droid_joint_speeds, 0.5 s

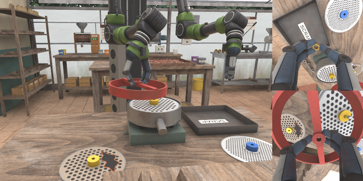R joints 7 -5 108 -41 -98 -100, 424 -333 1026, 0 -1 -100, 7 100 -1, 22, tips 0 -19 145, 12 19 146, -12 20 147. L joints -15 15 86 27 -71 136, 579 39 1032, -1 0 -100, 55 -84 0, 7, tips 0 12 145, 12 -13 146, -12 -12 146. Torso joints 843. Base. Camera 1016 -774 1189, -78 57 -26, 59 81 0

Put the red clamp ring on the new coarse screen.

[-0.45, -0.07, -0.12, 0.03, -0.16, 0.48, 0.95, 0.000, 0.000, 0.000, 0.000, 0.000, 0.000, 0.000, 0.000, 0.000, 0.00, 0.00, 0.00, 0.00, 0.00, 0.00, 1.00, 0.000, 0.000, 0.000, 0.000, 0.000, 0.000, 0.000, 0.000, 0.000, 0.000, 0.000, 0.000, 0.000]
